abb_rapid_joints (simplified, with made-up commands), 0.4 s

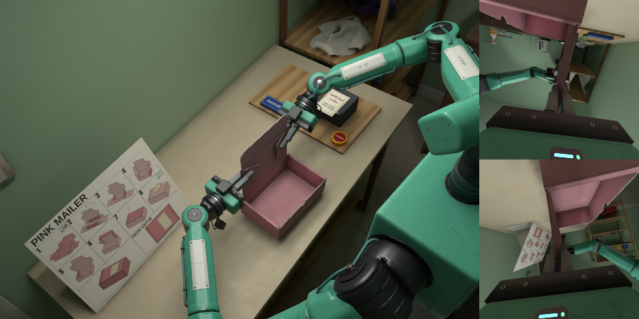R joints 81 47 -98 103 -44 37 -69, 559 -60 193, -4 86 -51, -100 -4 0, 8. L joints 34 44 -46 99 140 -50 95, 555 91 198, 2 -100 -1, 100 2 0, 7. Torso joints 671. Base. Camera 11 596 1253, 45 -40 -80, -72 -69 -6
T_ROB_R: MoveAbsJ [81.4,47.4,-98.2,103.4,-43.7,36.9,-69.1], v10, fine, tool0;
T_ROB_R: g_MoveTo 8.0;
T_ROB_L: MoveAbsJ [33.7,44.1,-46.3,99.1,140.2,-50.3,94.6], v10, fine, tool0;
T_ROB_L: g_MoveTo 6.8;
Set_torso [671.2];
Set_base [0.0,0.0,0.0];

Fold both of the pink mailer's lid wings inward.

T_ROB_R: MoveAbsJ [81.5,47.4,-98.3,103.8,-43.9,35.8,-68.6], v10, fine, tool0;
T_ROB_R: g_MoveTo 0.0;
T_ROB_L: MoveAbsJ [33.6,44.1,-46.4,99.7,139.8,-48.8,95.0], v10, fine, tool0;
T_ROB_L: g_MoveTo 0.3;
